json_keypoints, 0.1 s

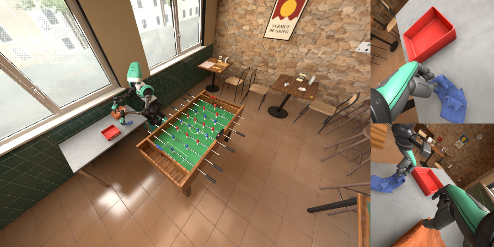R 529 -34 154, 17 13 -98, 75 63 21, 41, tips 15 8 125, 15 85 126, 6 44 75, -10 40 66, -21 39 59. L 535 181 64, -24 -5 -97, -95 -19 24, 0, tips 18 -44 122, 21 -60 126, 5 -56 125, -12 -50 122, -28 -52 109. Base. Camera 635 1816 1436, -41 -53 -74, -74 67 -6
{"right": {"points": [509.5, -49.9, 270.8, 506.3, -52.9, 147.0, 552.4, -14.5, 160.1], "thumb": [14.9, 7.8, 124.6], "index": [15.3, 84.8, 125.5], "middle": [6.2, 43.5, 74.6], "ring": [-10.0, 40.2, 65.9], "little": [-21.4, 39.1, 59.3]}, "left": {"points": [563.6, 187.1, 180.0, 525.7, 179.0, 66.0, 544.7, 182.7, 61.2], "thumb": [18.2, -43.8, 121.8], "index": [21.0, -60.2, 126.3], "middle": [4.8, -55.6, 125.2], "ring": [-12.2, -50.2, 121.9], "little": [-27.8, -52.0, 109.0]}, "base": [0.0, 0.0, 0.000]}

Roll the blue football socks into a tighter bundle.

{"right": {"points": [509.6, -49.8, 270.7, 506.3, -52.9, 147.0, 552.4, -14.5, 160.0], "thumb": [14.9, 7.7, 124.6], "index": [15.4, 85.0, 125.5], "little": [-20.7, 39.2, 59.0]}, "left": {"points": [574.8, 189.2, 168.4, 533.7, 180.4, 55.5, 552.6, 184.1, 50.1], "thumb": [21.1, -75.8, 102.7], "index": [19.6, -34.0, 114.5], "middle": [5.0, -43.6, 119.1], "ring": [-12.2, -50.1, 121.9], "little": [-27.7, -51.9, 109.0]}, "base": [-0.2, 0.1, 0.000]}
